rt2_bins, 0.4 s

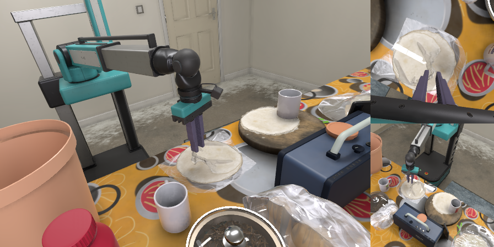R 817 240 830, 0 2 -100, 35 -94 -1, 20. Camera 1330 -21 1246, -79 35 -50, 47 88 -12

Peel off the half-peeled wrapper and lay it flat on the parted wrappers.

0 129 110 118 174 145 126 216
